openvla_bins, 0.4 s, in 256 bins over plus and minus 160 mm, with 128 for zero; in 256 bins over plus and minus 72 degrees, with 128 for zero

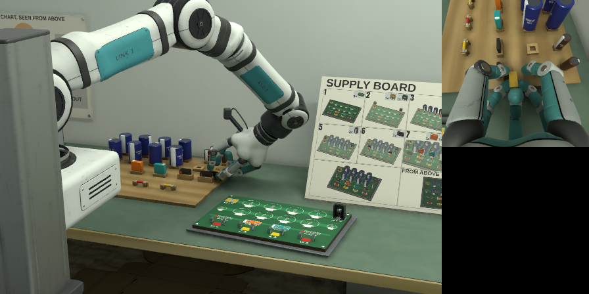R 2 62 1755, -64 58 50, 77 46 45, 27, tips 0 -31 146, 30 -10 147, 8 10 147, 13 -17 94, -12 -4 147. Base. Camera 607, -1 -96 -30

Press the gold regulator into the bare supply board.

128 122 126 128 128 128 43 128 128 128 128 128 128 128 128 128 128 128 128 129 128 127 128 128 128
